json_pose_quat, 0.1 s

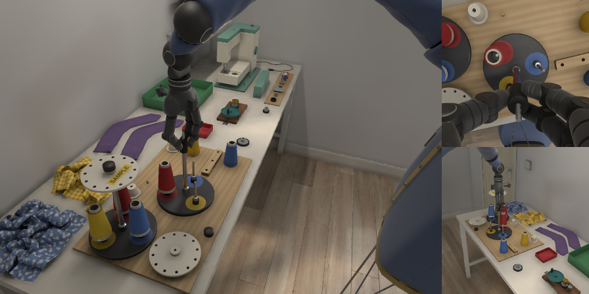R 734 130 981, 0 0 -100, -4 -100 0, 12, tips 0 -18 176, 15 17 177, -15 16 177. Base. Camera 223 684 1503, 45 -67 -58, -81 -58 4
{"arm": {"position": [0.734, 0.130, 0.981], "rotation": [0.002, 1.000, -0.020, -0.001], "gripper": 0.012, "thumb": [0.000, -0.018, 0.176], "index": [0.015, 0.017, 0.177], "middle": [-0.015, 0.016, 0.177]}, "base": [0.000, 0.000, 0.000]}

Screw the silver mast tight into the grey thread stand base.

{"arm": {"position": [0.737, 0.130, 0.981], "rotation": [0.000, 0.967, -0.257, 0.001], "gripper": 0.000, "thumb": [0.000, -0.005, 0.170], "index": [0.015, 0.008, 0.174], "middle": [-0.015, 0.005, 0.173]}}
